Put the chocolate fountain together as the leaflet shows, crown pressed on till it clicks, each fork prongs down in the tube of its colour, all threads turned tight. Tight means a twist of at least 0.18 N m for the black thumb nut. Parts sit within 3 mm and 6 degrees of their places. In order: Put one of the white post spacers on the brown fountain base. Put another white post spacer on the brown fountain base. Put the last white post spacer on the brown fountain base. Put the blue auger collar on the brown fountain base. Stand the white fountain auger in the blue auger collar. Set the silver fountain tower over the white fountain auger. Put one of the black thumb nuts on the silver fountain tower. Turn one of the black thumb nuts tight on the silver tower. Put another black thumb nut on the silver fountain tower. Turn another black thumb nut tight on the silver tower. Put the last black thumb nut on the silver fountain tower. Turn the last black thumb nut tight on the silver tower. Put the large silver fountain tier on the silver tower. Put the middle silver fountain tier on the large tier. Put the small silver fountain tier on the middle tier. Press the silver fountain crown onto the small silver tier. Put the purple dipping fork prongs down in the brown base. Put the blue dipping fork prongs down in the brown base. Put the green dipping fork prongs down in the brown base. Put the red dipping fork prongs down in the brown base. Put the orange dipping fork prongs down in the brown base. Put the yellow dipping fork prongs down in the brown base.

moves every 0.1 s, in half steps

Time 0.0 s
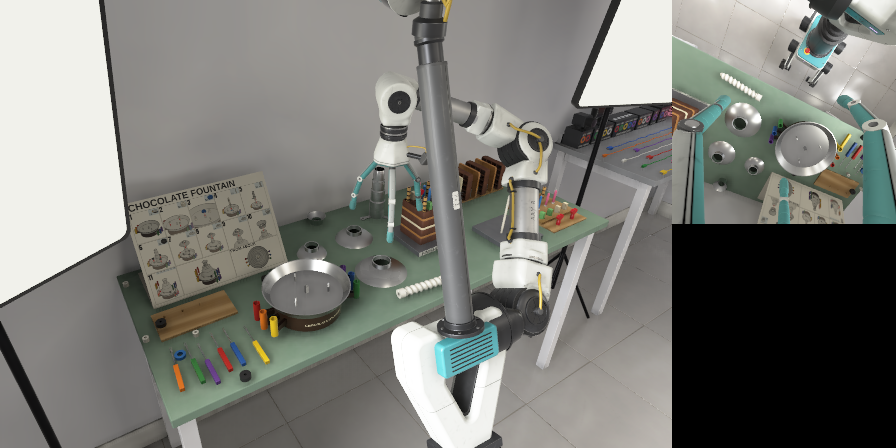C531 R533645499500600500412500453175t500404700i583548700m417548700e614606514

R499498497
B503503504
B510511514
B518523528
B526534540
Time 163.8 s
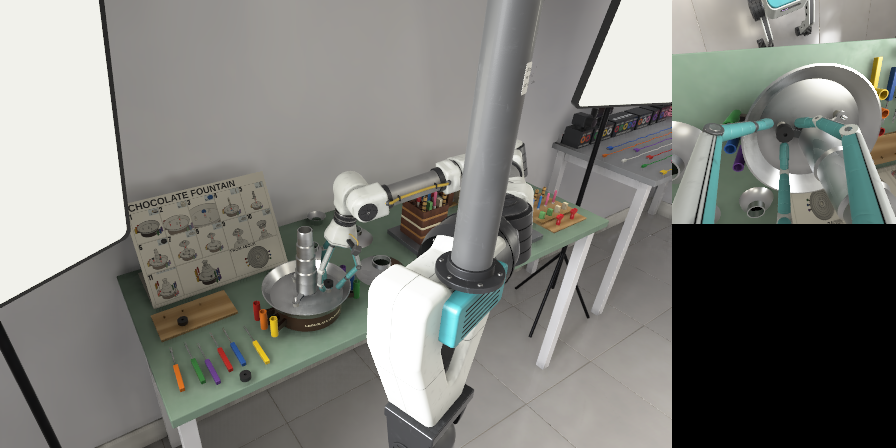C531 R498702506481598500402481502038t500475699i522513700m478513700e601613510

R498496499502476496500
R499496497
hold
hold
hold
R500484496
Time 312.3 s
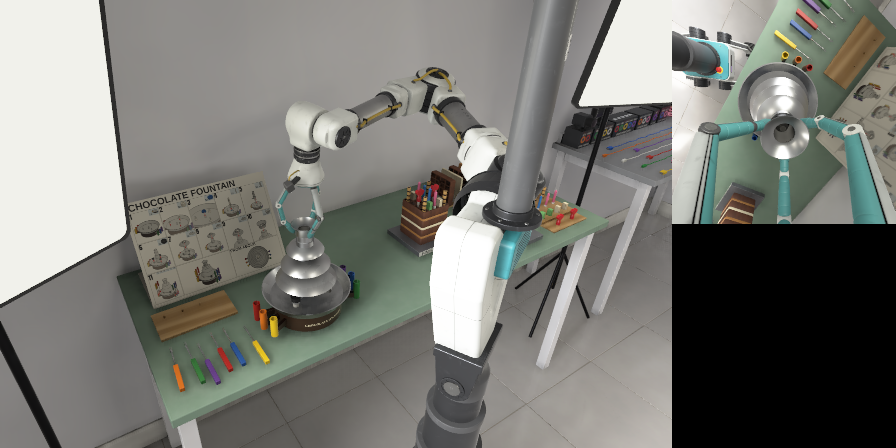C531 R482658504494600508443490582040t500474697i522514698m476514698e562583549

R501538498t500540484i450470473m551470473
hold
R498534499
hold
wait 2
R500518500e506500501
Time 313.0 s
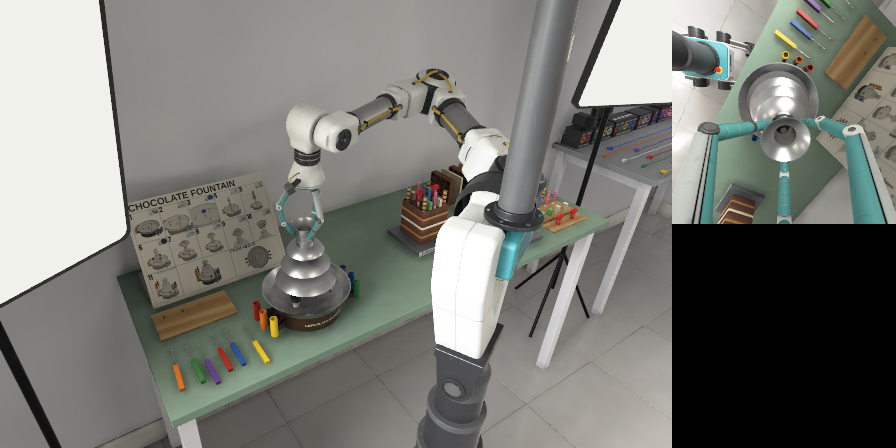C531 R482660504494600508443490582040t500476696i522515698m476515698e562584550

R500508500e506498501
R498498499e506496501
R500490500e506498501
Re506498501
R501492498
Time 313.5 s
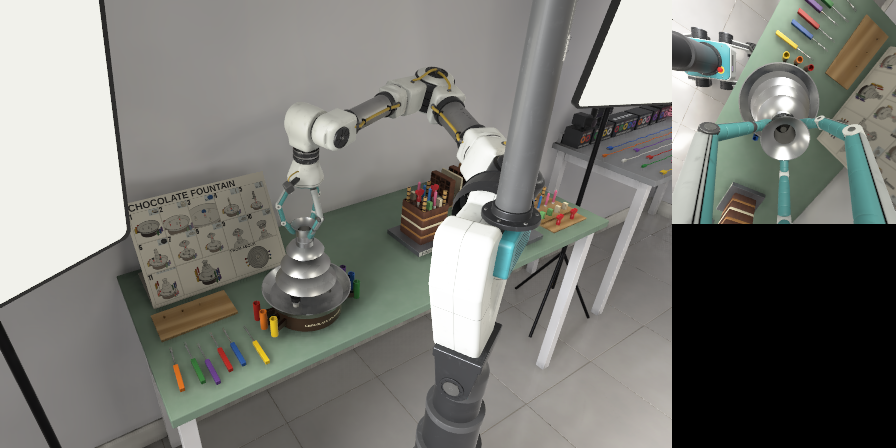C531 R482659504496600507443492582040t500475697i522514698m476514698e562583549

hold
hold
R499492497
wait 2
R499496497
R499498497t500531489i461477482m540477482
R499500497t500511497i486492496m514492496
Rt500499500i501500500m499500500
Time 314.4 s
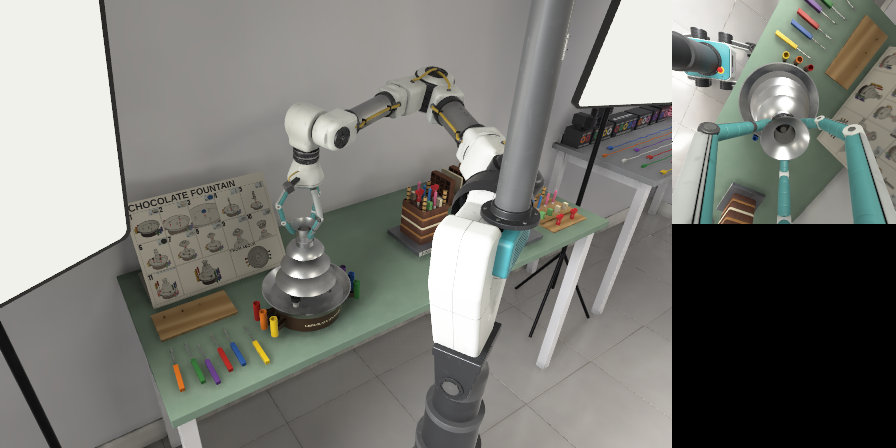C531 R482659504495600507443491582043t500473697i523515698m475515699e562583549

Rt500499500
Rt500499500i501501500m499501500
R502500496t500499500i501501500m499501500
Rt500495500i506504500m495503500
R502500496t500485502i512506501m489506501
Rt500484502i513506501m489507501
Rt500490502
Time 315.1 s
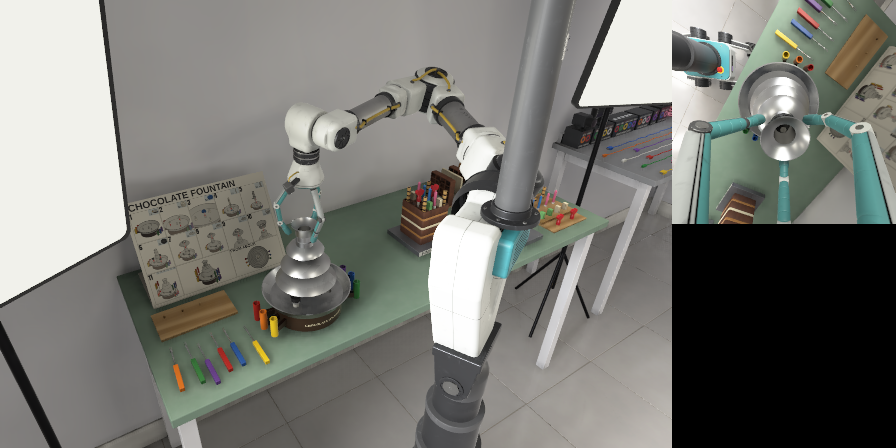C531 R482659504495600507443491582070t500458699i535521699m464521700e562583549

Rm497502500
hold
Ri501500500
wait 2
R500486496
R500472496
R499452497
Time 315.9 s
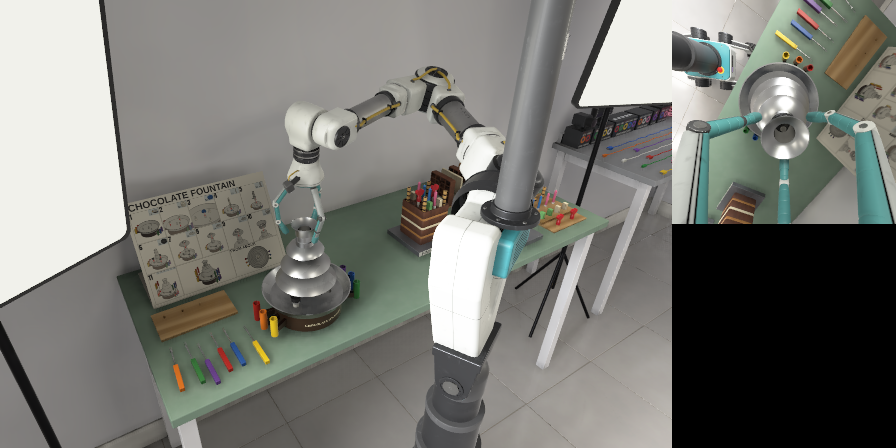C531 R482658504495600507443491582077t500455699i539522699m461523700e562582549

R501438498
R501424498
R500418496
R500430496e507466490
R500446496
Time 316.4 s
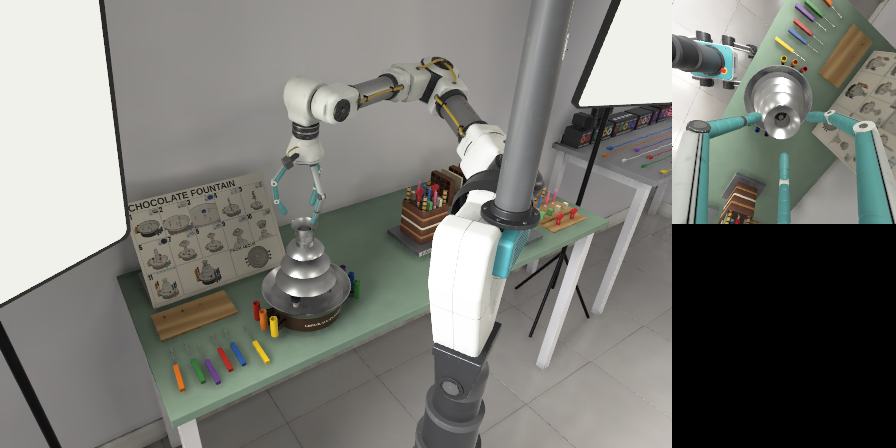C531 R482643504495600507443491582077t500455699i539522699m461523700e563576548

R502468496
hold
hold
hold
hold
B499501499
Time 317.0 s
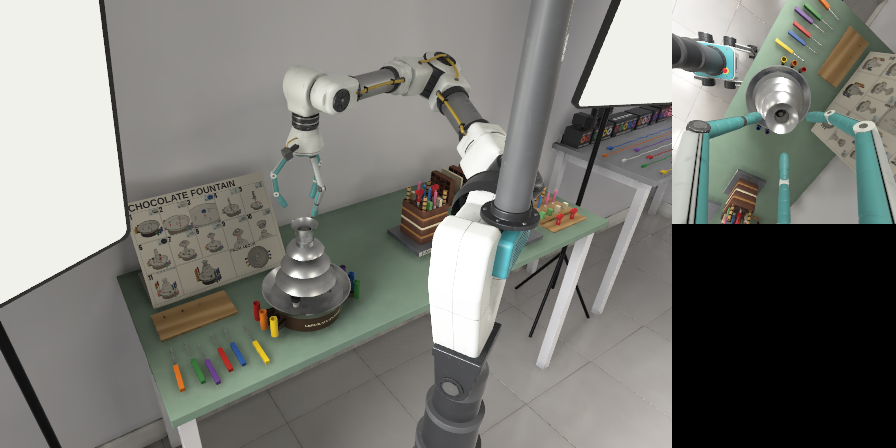C531 R482639504495600507443491582077t500455699i539522699m461523700e563573547

B497507495
R500498496 B493516490
B489526485
B486534481
B483542476
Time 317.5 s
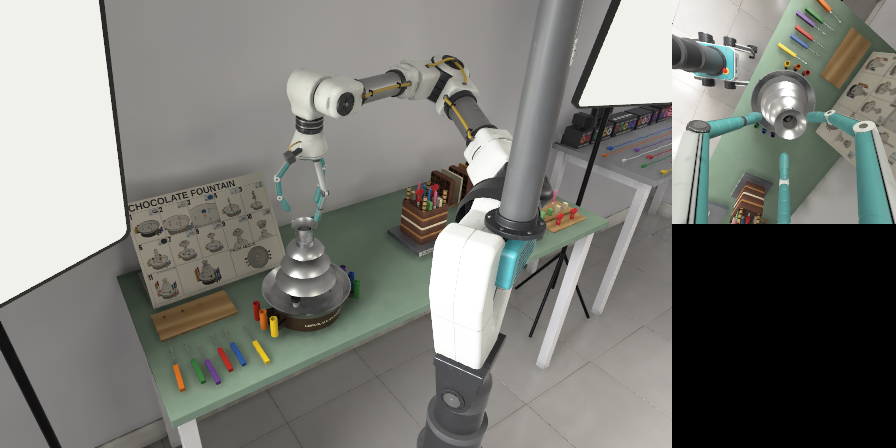C531 R485639498495600507447491584077t500455699i539522699m461523700e566573535

B481548472
B479553469
B477557466
B476560464
B475562463
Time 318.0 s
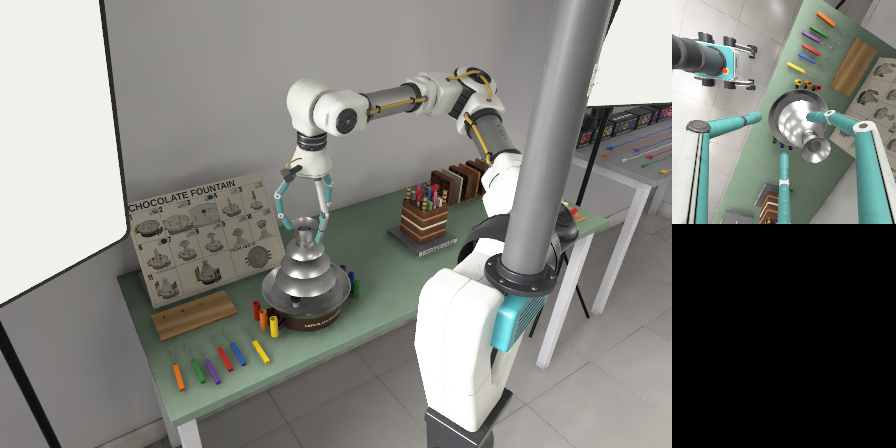C531 R488639475496600508457491590077t500455699i539522699m461523700e574573503

B475563463
B475563463
B476562463
B477559465
B478555468
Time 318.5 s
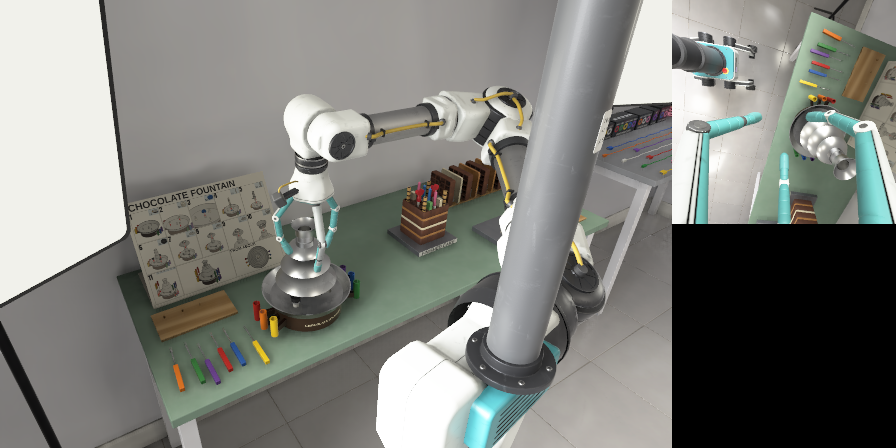C531 R489639449498600509470491595077t500455699i539522699m461523700e579573466

B480550471
B482544474
B485536478
B488529483
B491521488
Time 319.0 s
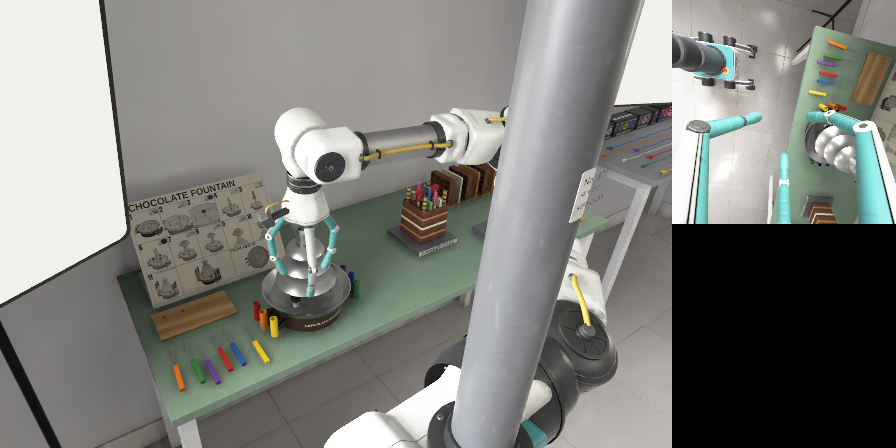C531 R488639433498600509479491597077t500455699i539522699m461523700e580574440

B495512492
hold
hold
hold
hold
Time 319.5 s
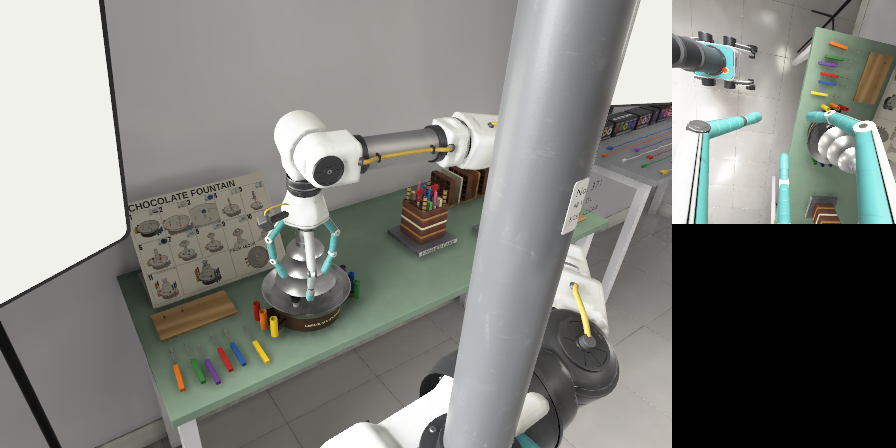C531 R488639431498600508481491598077t500455699i539522699m461523700e580574437

hold
hold
hold
hold
hold
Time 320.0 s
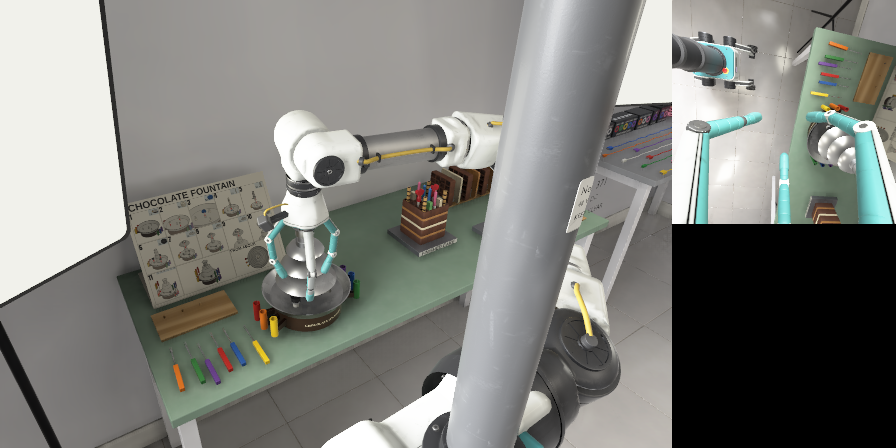C531 R487639430498600509481491598077t500455699i539522699m461523700e579573437

hold
R492508498500492500500t500504500i497498500m503498500
R481520501501482498500t500510500i492495500m508495500
R462542507501464498500t500512500i490494500m510494500
R443564512502448496500t500512500i490494500m510494500
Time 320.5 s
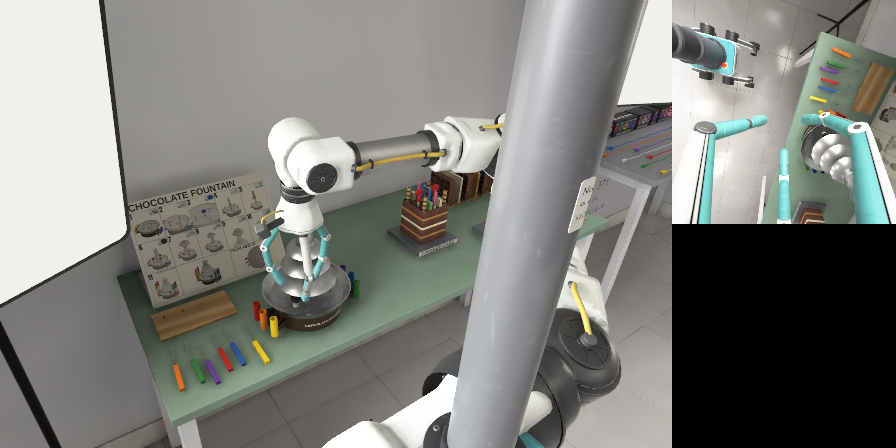C531 R484644431498600509468491594057t500466700i531517699m469518700e576575438

R423588515503428495500t500512500i490494500m511494500
R407606520503414495500t500512500i490494500m511494500e420556518
R397618522503404495500t500505500i491495500m509495500
R396622523503400495500t500505500i496498500
R397624522505400496500t500502500
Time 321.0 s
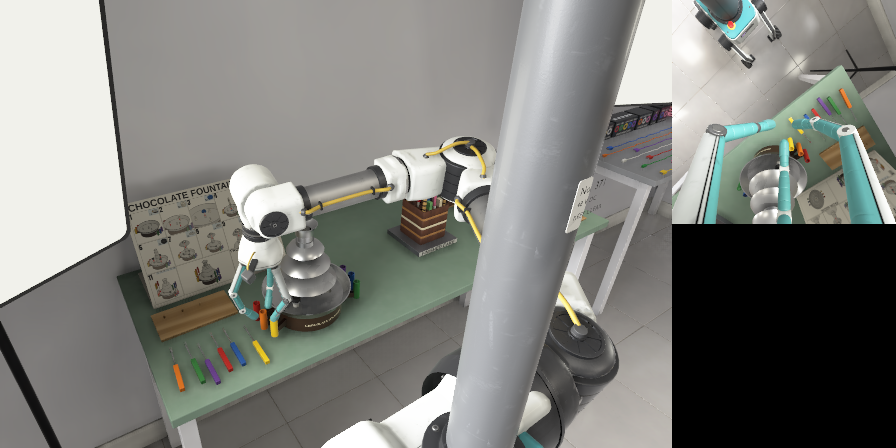C531 R464668437498600508416494555029t500479700i518510699m483510700e558587441

R397624522505400496500t500509498i491495497m509494497
R397624522505402496500t500501500i498499500m500499500e407568491
R399626523506402494500
R399626523506404497500t500496501
R404626521506406497500
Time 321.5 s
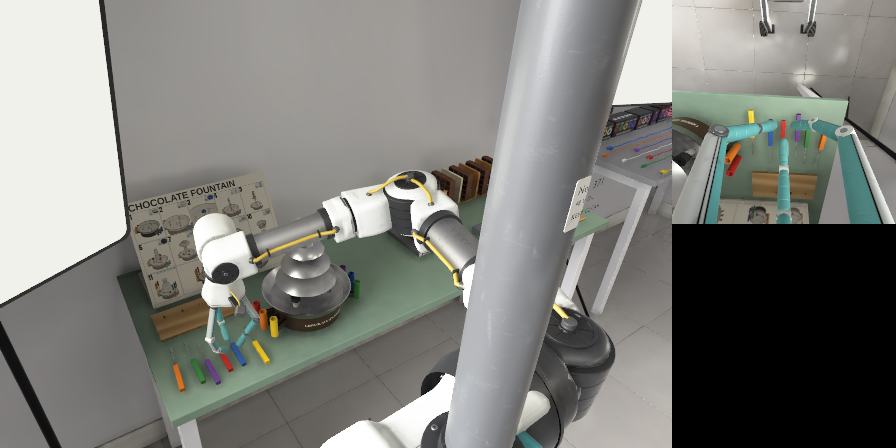C531 R441695442496600508401497485025t500481699i516509699m483509700e536603439

R417614519506418497500
R431598515505432498500e431558467
R453572511504454500500
R472550505504472500500
R487526502
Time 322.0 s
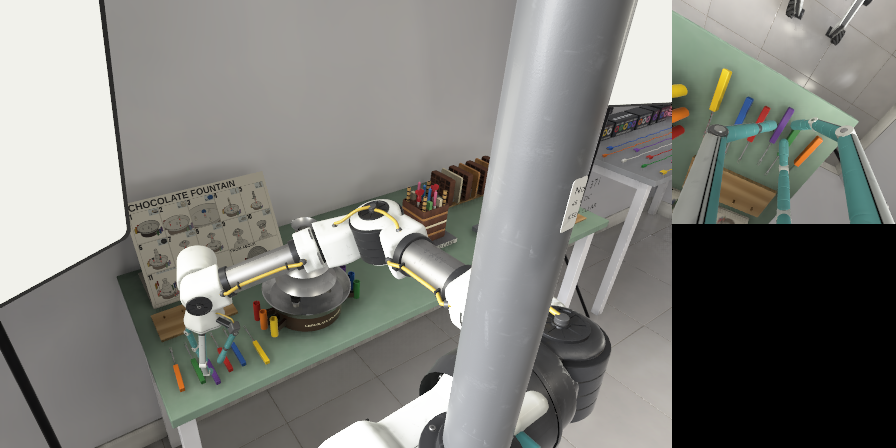C531 R430714445495599509415500447026t500481699i516509699m483509700e522614433

hold
hold
hold
R499498497500500500500
hold
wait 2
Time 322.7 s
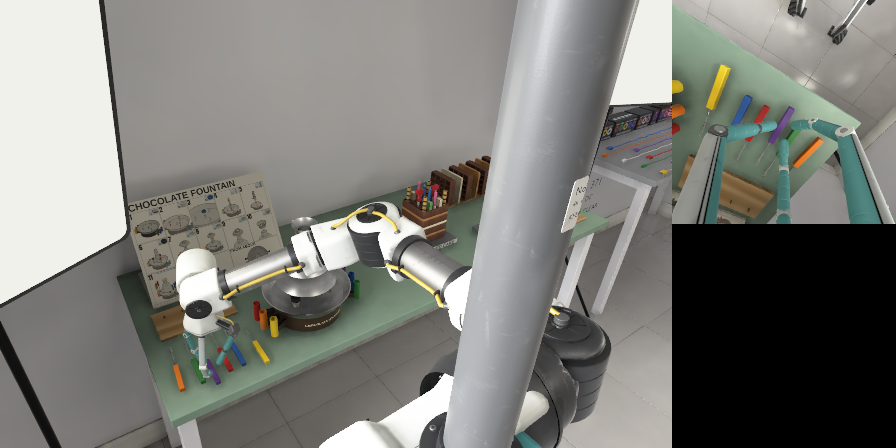C531 R429715445495599509416500446026t500481699i516509699m483509700e521615432

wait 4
R500496496
hold
hold
R499498497
hold
hold
R499504497
R499512497
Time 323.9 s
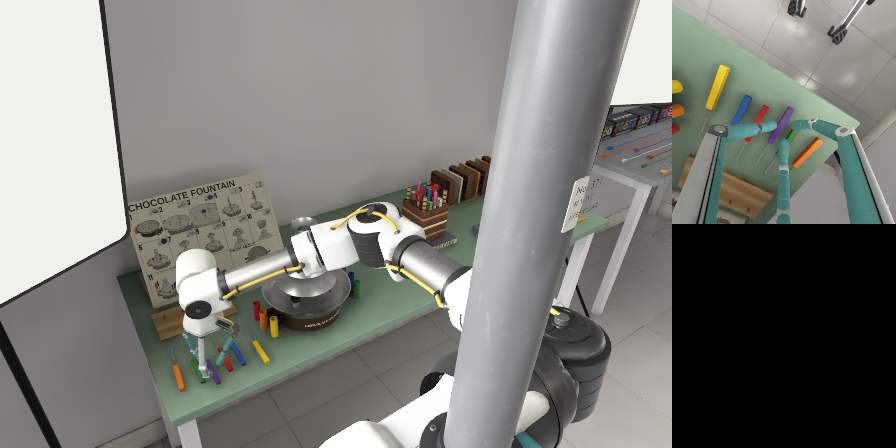C531 R429715445495599509416500446026t500481699i516509699m483509700e521616432

R502522496
R502528496
R502528496
R499522497t500503500i498499500m503499500
R499514497t500505500i496498500m505498500
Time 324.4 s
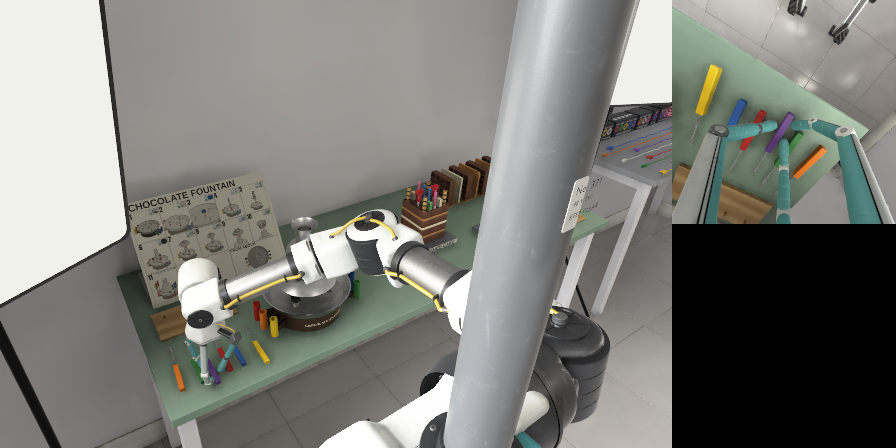C531 R429721445495599509416500447023t500482699i515509699m484509700e521619431

R499508497t500505500
Rt500501500i499500500m501499500
R499500497t500504498i495497498m506496498
Rt500509497i490494496m511493496
Rt500511496i487492495m513492494
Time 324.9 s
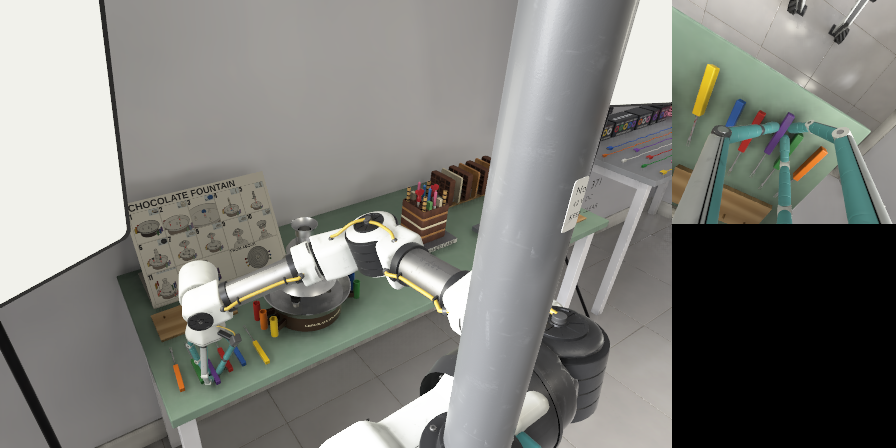C531 R429722445495599509416500446011t500486699i508507698m492507698e520620431

Ri491493497m509493496
Rt500511496i493493497m507493496
R499494497i494493498m506493498
R499486497
R499478497
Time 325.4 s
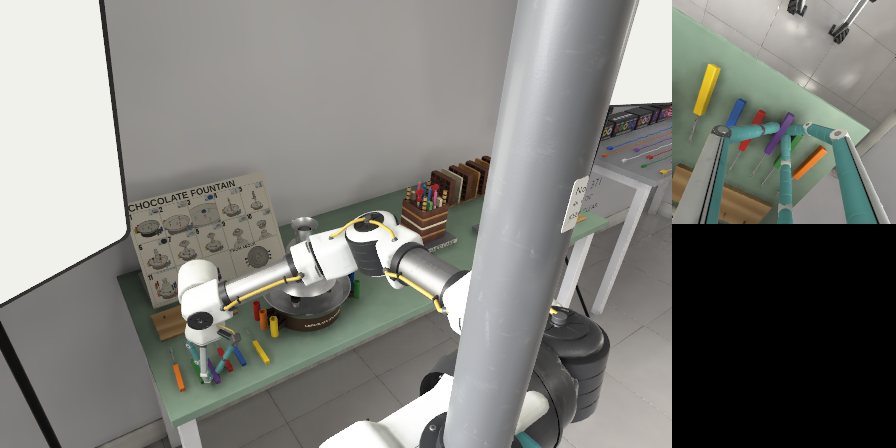C531 R429721445495599509416500446008t500486698i506506698m495506698e521620431

R501470498t500511497i495492497m506492497
R506452494e513470509
R513428489500498500500e521454516
R531402485504490502500i493493496m507493496e547438527
R556380485510476503500e578426537
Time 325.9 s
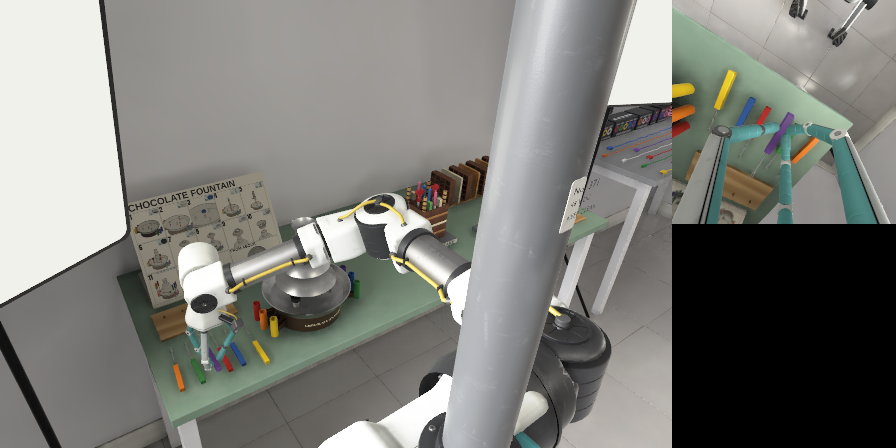C531 R432707444493599510417500444008t500486699i506506697m495506698e525612434

R580372495519458503500e605418541
R597372509528442504500e625418538
R606380528535426503500
R609390543542416498500
R609398555549410494500e652440509
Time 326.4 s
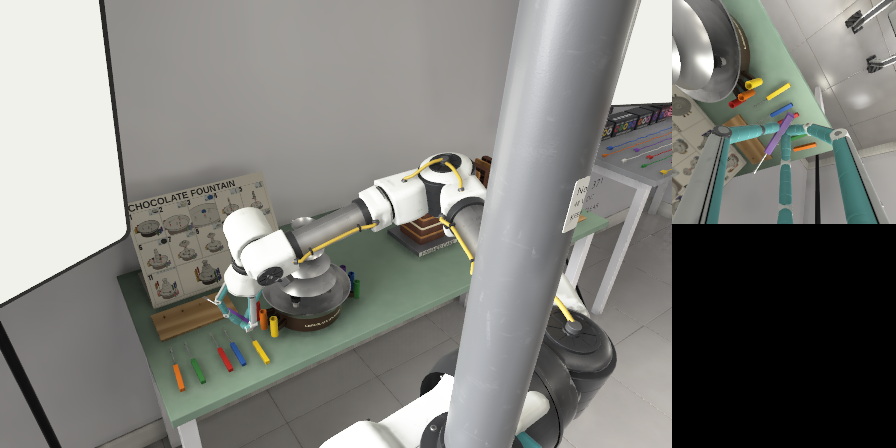C531 R453681450482594528454517413007t500486699i506506697m495506697e552595442

R608404561555410491500e658450499
R605412566559412487500e656462489
R602418569562414481500
R597422573565416476500
R595426576570420472500
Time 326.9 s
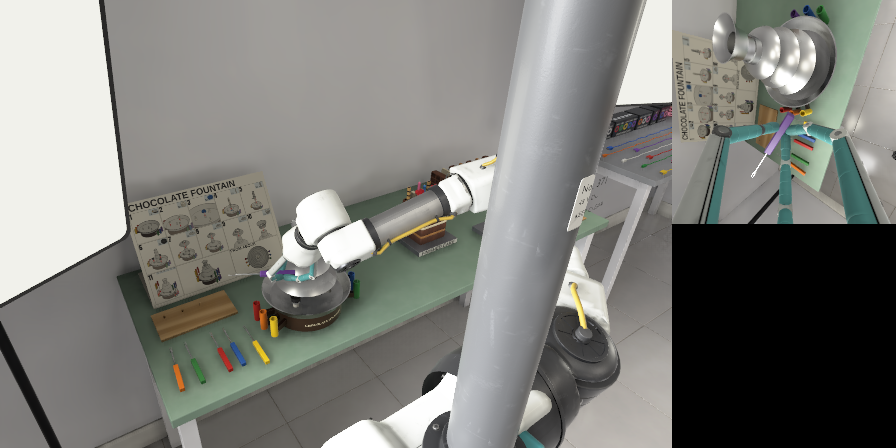C531 R474662467466579550516558420007t500486699i506506697m495506697e585587439

R593430580572424468500
R590434581575428466500e639534450
R587438583578432460500e632548446
R585442587582438458500e624562442
R583446590584444454500e609562441
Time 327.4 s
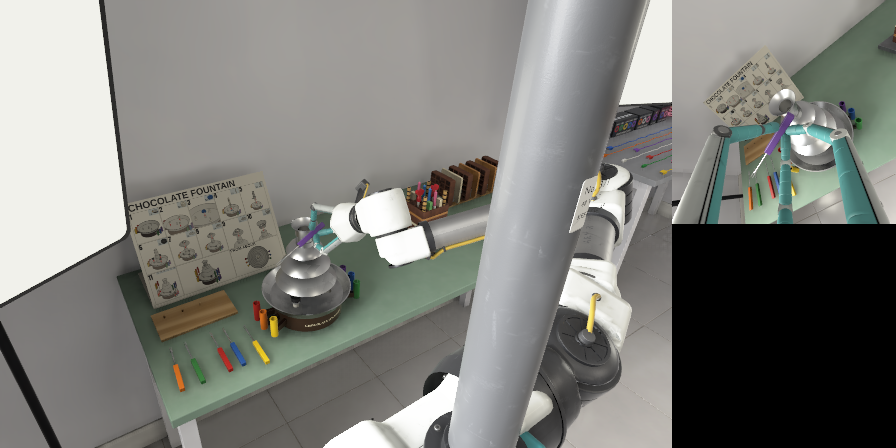C531 R493647487453556568563575481007t500486699i506506697m495506697e614594429

R583448595585448453500e598552437
R578454599587454449500
R574464604589460448500
R565478603587466449500
R552496601581474451500
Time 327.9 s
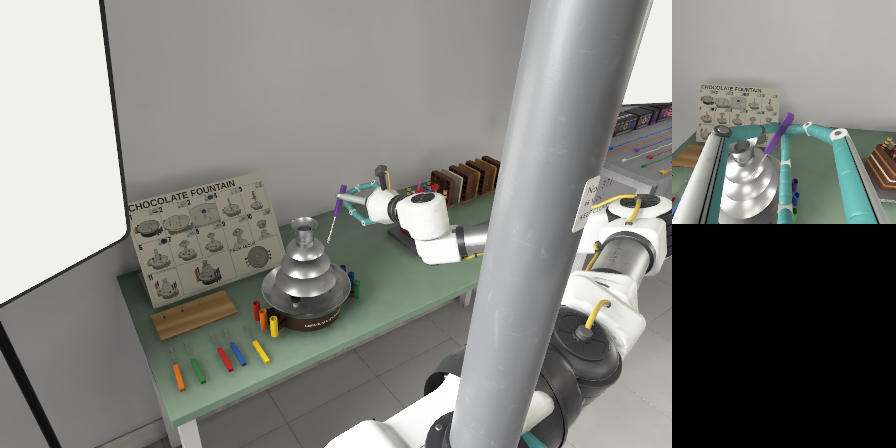C531 R508637511446527580582538543007t500486699i506506697m495506697e629603419

R537518591569480456500
R519544578556488464500i494493497m506493497
R502574563540492476500
R488604548526494485500e445524543
R485618533514496491500e439526545
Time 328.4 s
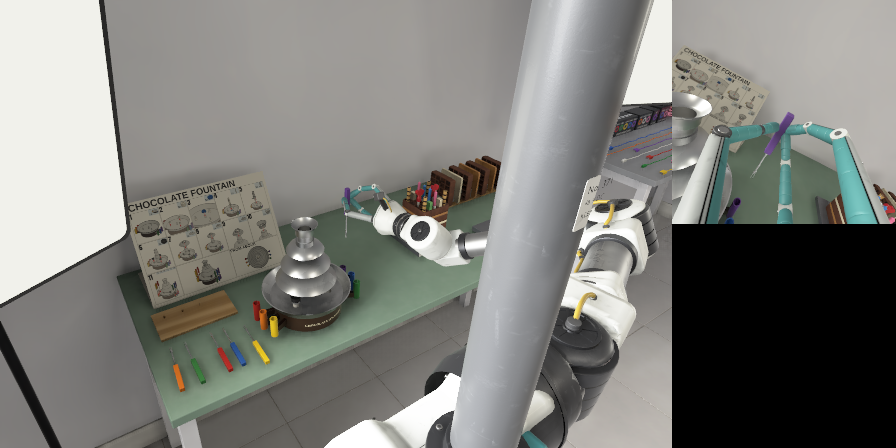C531 R511651527444511582582502556008t500486699i506506697m495506697e624607423

R486618517
R490596506
R494568499
R496540498
hold
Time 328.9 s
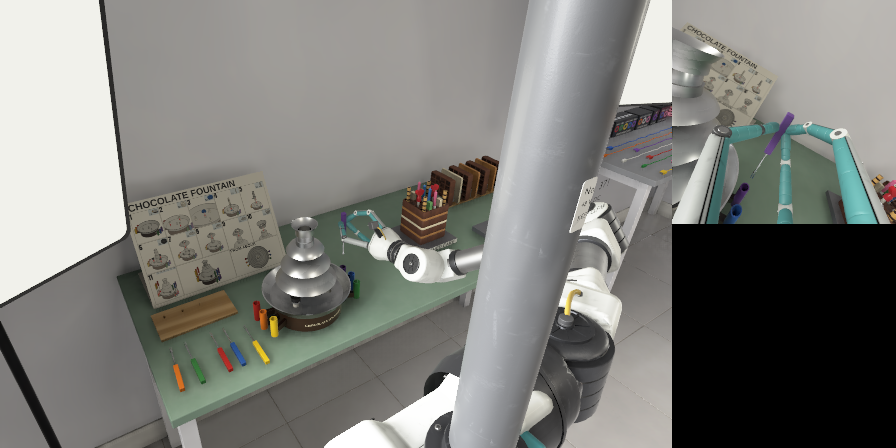C531 R510668529443511582582501557008t500486699i506506697m495506697e615613429

hold
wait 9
R498494495
hold
hold
hold
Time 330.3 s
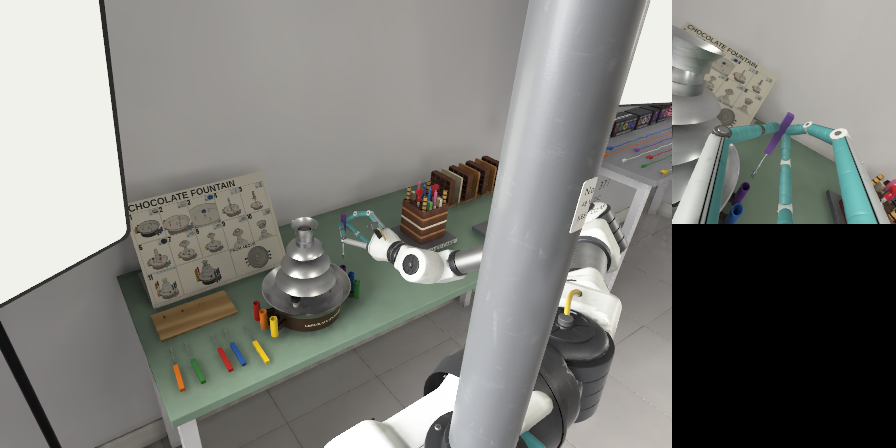C531 R509669529443511582582501557008t500486699i506506697m495506697e615613429

R499506497502500501500
R498518495504500502500
R498536495
R497546496
R498554499
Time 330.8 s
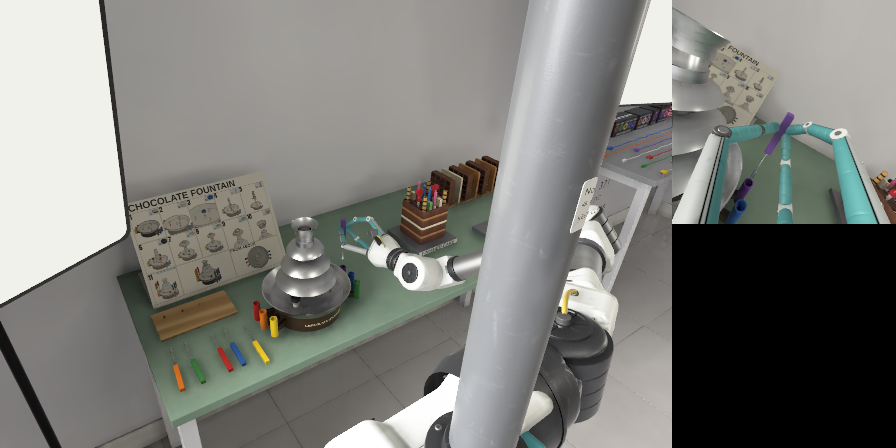C531 R509674529443509582582500557008t500486699i506506697m495506697e613615430

R496556503
R494554503498500499500
R494550503
R495540502
R498532499
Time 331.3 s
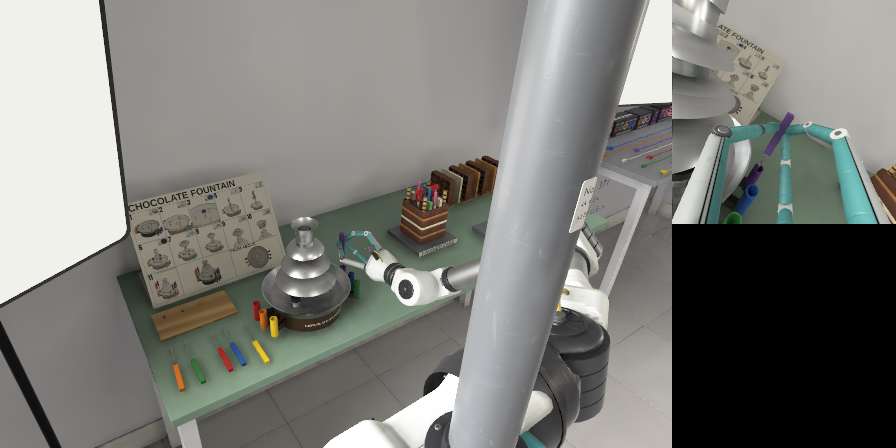C531 R509686530443510582582501557008t500486699i506506697m495506697e607621432

R499518497
Rt500512496i495493498m505492497
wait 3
Rt500506498i497496499m502496499
Rt500501500i499500500m500500501
R499498497t500499500i501500500m499500500
Rt500498500i501501500m498501500
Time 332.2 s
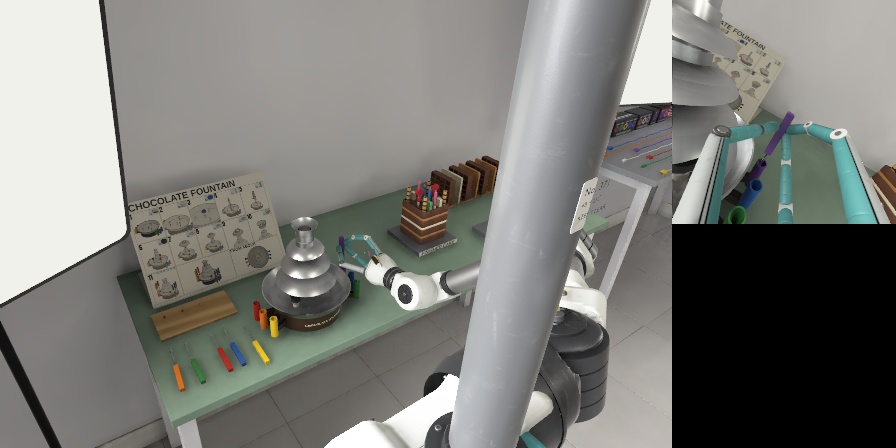C531 R508688530443510582582501557010t500485699i507507698m495507698e606622433

Rt500498500i502501500m497501500
Rt500498500i503501500m497501500
Rt500494500i509504501m490504501
Rt500495500i509503501m490503501
Ri507502501m491502501
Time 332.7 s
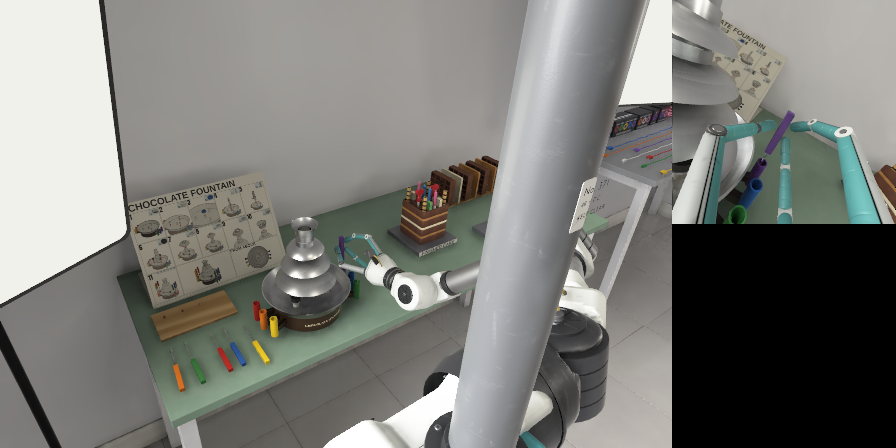C531 R508689530443510582582501557026t500478699i515510699m486511699e606622433

Ri504501500
hold
hold
R503496490m499501500
R510494481
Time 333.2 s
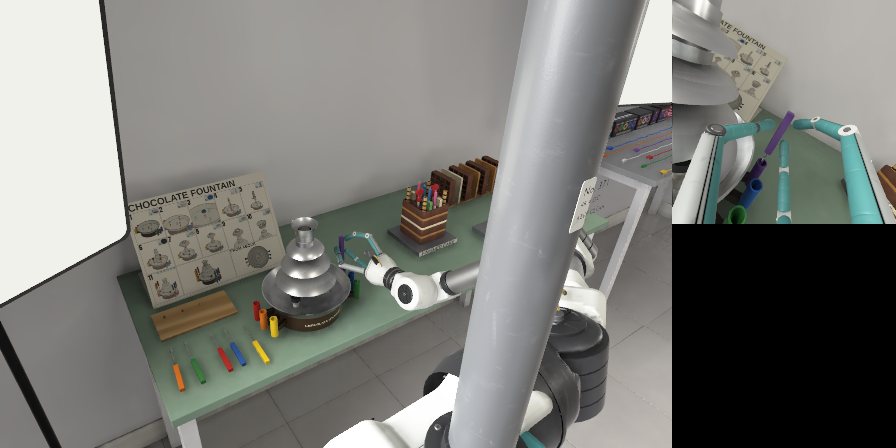C531 R509689530443510582582501557031t500478699i519511699m482511699e606622432

R517494473
R520492468
R524490456498500504500
R535486435493502508500t500505499i495497499m505496499
R540480410483504523500t500502500i499499500m501499500
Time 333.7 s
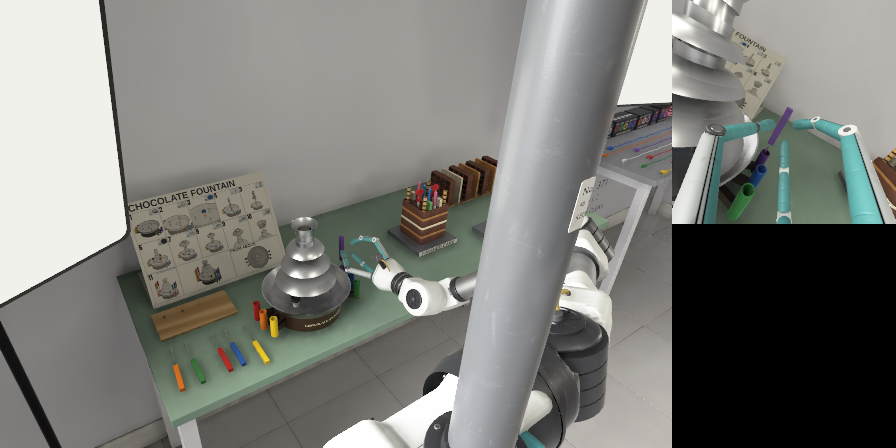C531 R513688524443510582582502557032t500478699i519511699m481511699e613621429

R535470389467506544500i499499500m501499500
R517466384452508563500t500505499i494496499m506497499
R498466394441510575500t500501500i500499500m501500500e549486465
R482468408436514581500t500505499i495497499m506497499e531490476
R469472419433516582500t500497501i503502501m497502501e517496486
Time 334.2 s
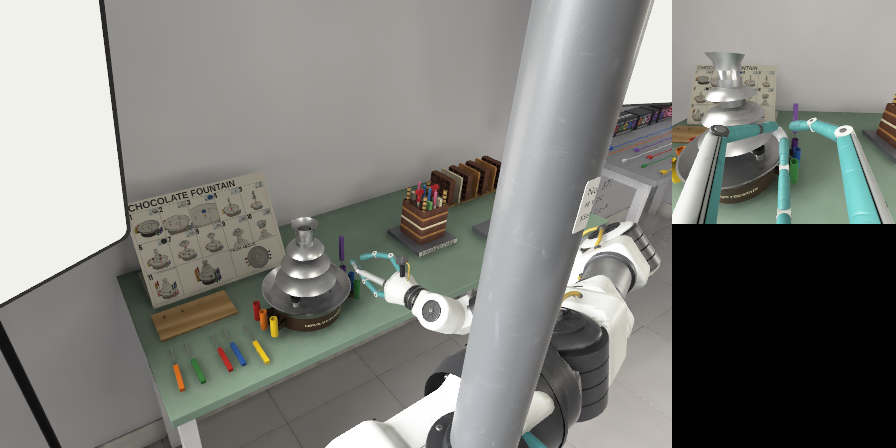C531 R517682500444514581573556540020t500483699i514508698m486508698e626618420

R459478428431518581500e507498495
R454480434429520580500
R446482439429522577500
R440486443425524575500
R436490447424528573500
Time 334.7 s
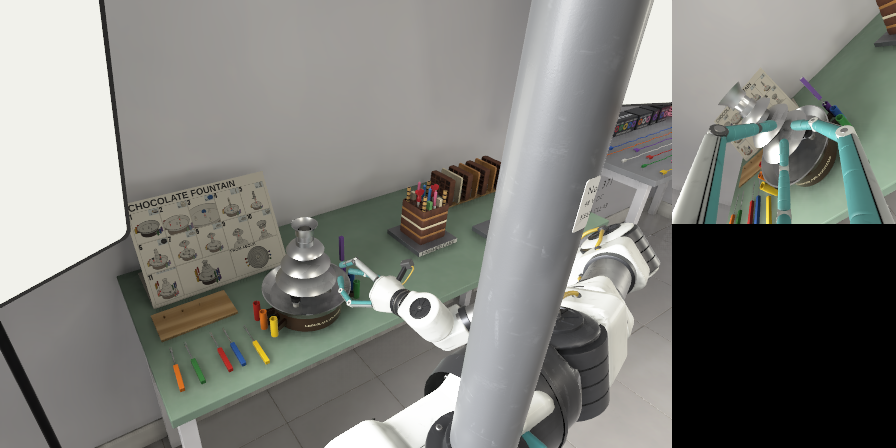C531 R508679488445523580533594496025t500481699i516509699m484510699e625619421

R428494448423532570500
R423498449422536565500
R416502450419540561500e438516539
R410508451419544554500e421514546
R405512453417548548500
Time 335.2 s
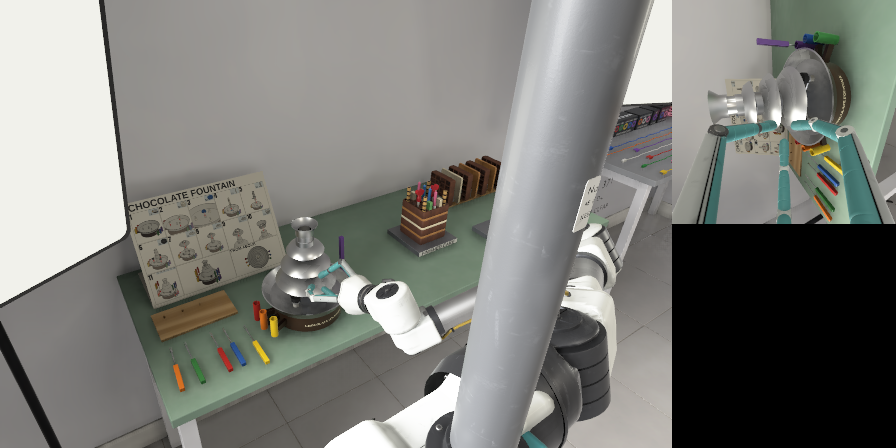C531 R491681476450545574472573437026t500481699i516509699m484510699e613623428

R395522455416552538500
R387530457414556529500
R376542460412560516500
R369554461412560503500e319502541
R365566463414556490500e303498528
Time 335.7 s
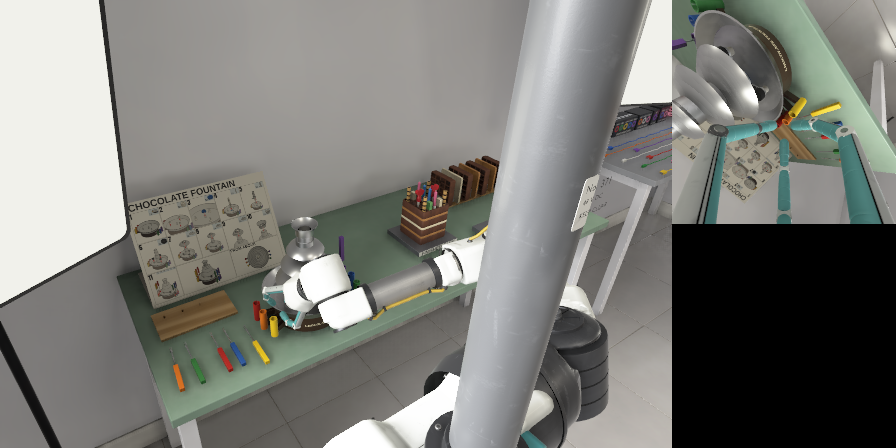C531 R467691467465577553432518429026t500481699i516509699m484510699e582627439

R365578468419548477500
R379584471428538473500
R399584477442526473500
R430572483460516478500
R458556489475508487500
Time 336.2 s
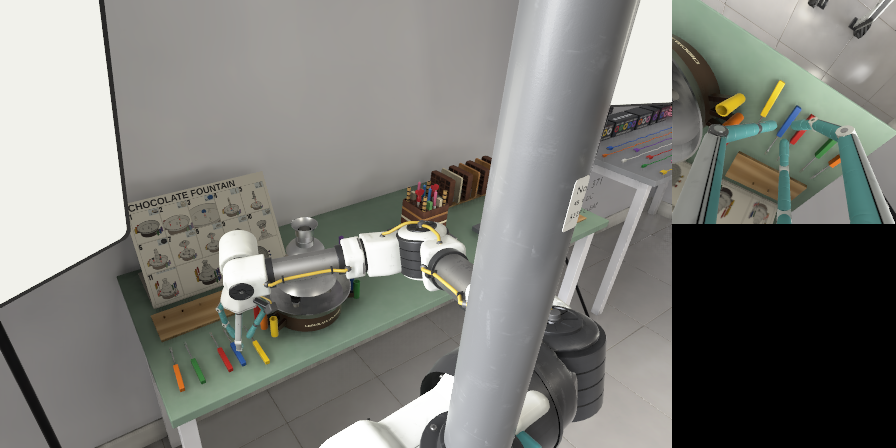C531 R444710460491598515416501446026t500481699i516509699m484510699e541628437

R482536495488504493500
R495518497
hold
hold
hold
hold
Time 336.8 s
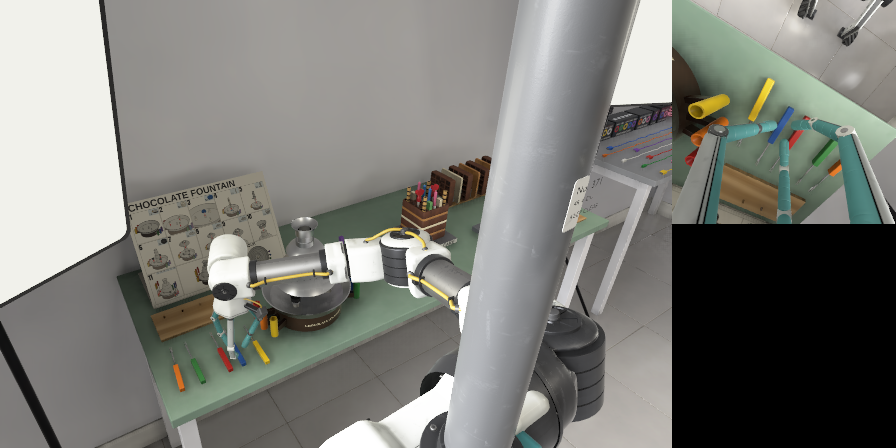C531 R442715459494599509415500448026t500481699i516509699m484510699e536630435

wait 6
R501498498
hold
hold
R500510496
R500522496498500499500
R502532496
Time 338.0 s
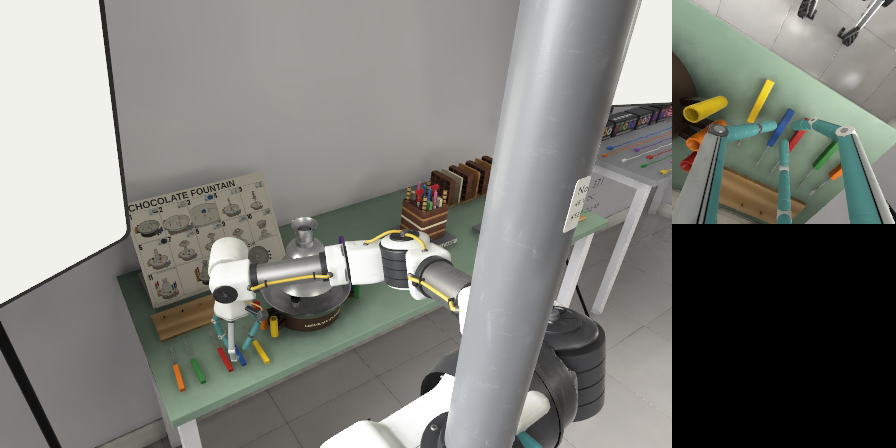C531 R442717459495599509415500448026t500481699i516509699m484510699e536631435

R501532498t500502500i498499500m501499500
R502524496t500504500i497498500m503498500
R500514496t500505500i497498500
Rt500504500i497498500m503498500
Rt500501500
Rt500505498i493496498m506496498
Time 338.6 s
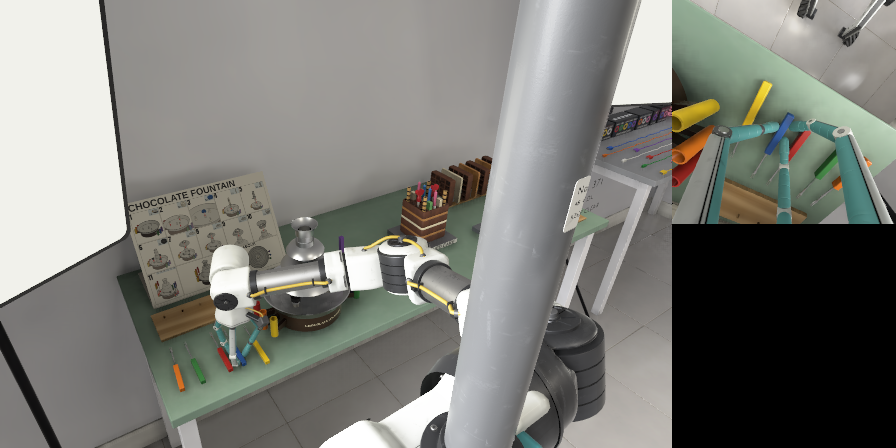C531 R442722459495599509415500448018t500485700i513508699m487508699e535634434

Rt500509496i489493495m511493495
Rt500510496i489493495m512493495
Rt500511497i491492497m509493497
R501494498t500511497i494493498
R501486498i493493497m506493497
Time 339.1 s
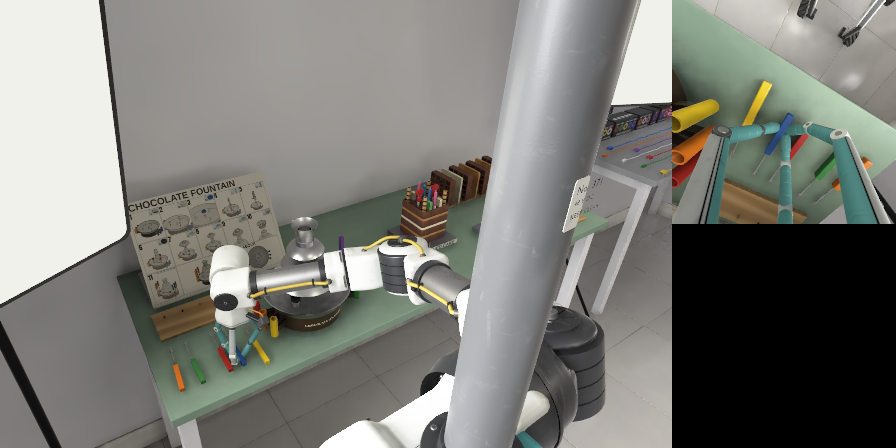C531 R442722459495599509415500448008t500486699i506506698m494506697e535634434

R501478498
R499468497
R499450497
R501424498502502501500e509460514
R504394502501504503500
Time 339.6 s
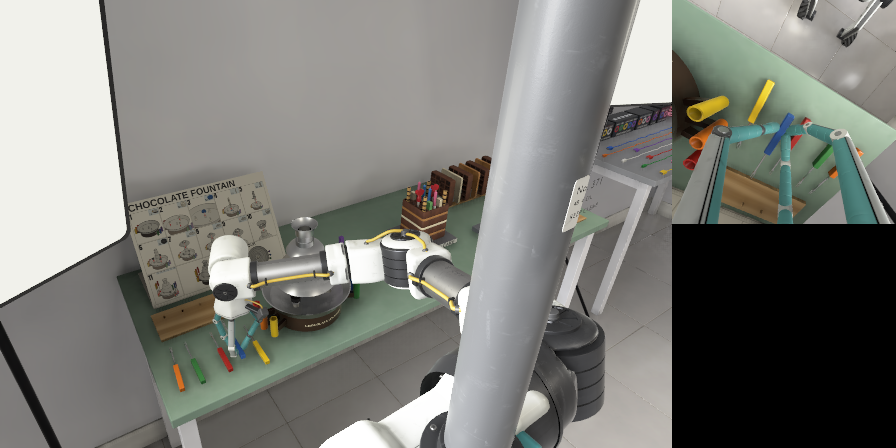C531 R442714459494599509415500448008t500486699i505506697m494506697e536630435

R509368505500508504500
R518352510500512509500
R524344515500518513500
R533340523499526518500e565436524
R543340530497534523500e582440521
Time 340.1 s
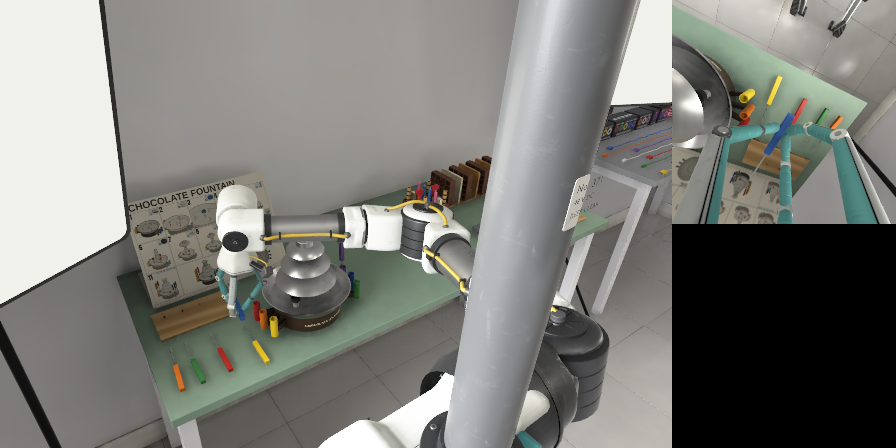C531 R446683462488599510410493457008t500486699i505506697m494506697e546617440

R554344538495542529500e597448518
R566352547492550536500
R578362554488558543500
R588372564484566550500
R598386571476570557500
